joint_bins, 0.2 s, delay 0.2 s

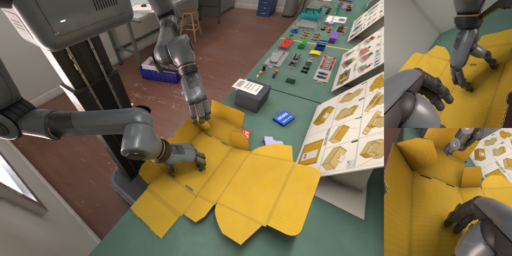R joints -5 17 -35 105 26 -56 -23, 425 -45 818, -1 1 -100, 57 82 1, 73, tips 16 1 123, 28 90 125, 6 90 124, -17 92 121. L joints -15 40 -45 132 -1 -52 21, 372 90 913, 11 -1 -99, -81 58 -9, 49, tips 17 -14 123, 27 -80 125, 6 -80 124, -16 -80 121. Torso joints 787. Base. Camera 664 -266 1347, -45 51 -73, 80 60 -6

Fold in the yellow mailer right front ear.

128 128 128 128 128 128 128 191 128 128 128 128 128 128 128 128 128 128 128 128 109 103 125 118 85 131 151 132 128 128 128 128 128 128 128 128 128 128 128 128 128 128 128 128
